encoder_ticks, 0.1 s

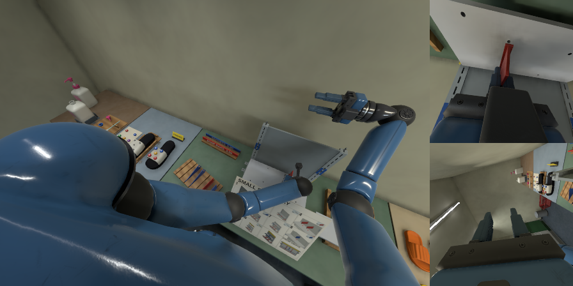R joints 8 52 72 94 -101 -143, 651 -76 611, -7 100 -5, -5 -5 -100, 40. L joints -45 34 56 -24 -67 -130, 586 -174 160, 53 -1 -85, 0 100 -1, 7. Torso joints 807. Base. Camera 97 36 926, 54 29 -79, 48 -88 0
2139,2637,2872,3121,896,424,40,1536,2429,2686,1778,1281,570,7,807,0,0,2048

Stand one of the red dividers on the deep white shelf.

2139,2637,2871,3121,896,423,40,1539,2438,2662,1776,1291,571,0,807,0,0,2048
